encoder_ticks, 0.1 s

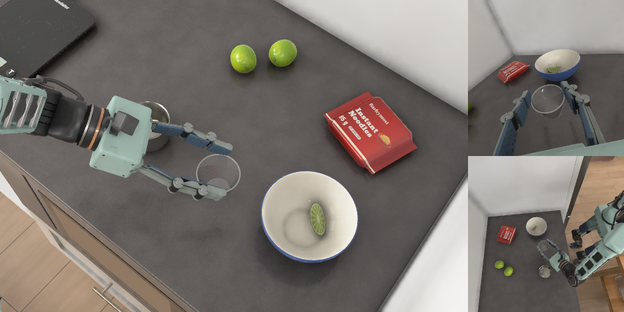R joints -47 48 -2 100 -64 75 147, 516 144 86, 47 -78 -42, -85 -52 0, 65. Torso joints 404. Camera 195 -100 857, 41 27 -87, 61 -79 5
1509,2592,2021,3186,1323,2903,3724,65,404

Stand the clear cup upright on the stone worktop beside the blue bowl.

1510,2607,2020,3184,1320,2893,3734,61,404
